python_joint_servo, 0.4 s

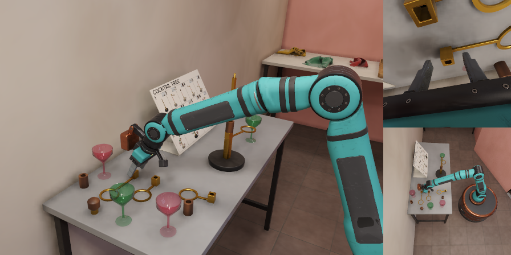R joints -26 17 100 -4 34 8, 816 360 39, 44 17 -88, -35 94 0, 58. Camera -118 902 707, 69 -59 -42, -64 -77 4
arm.servo_j([-0.455, 0.304, 1.747, -0.074, 0.599, 0.144])
arm.gripper.move(0.058)

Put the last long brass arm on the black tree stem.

arm.servo_j([-0.454, 0.326, 1.745, -0.075, 0.577, 0.145])
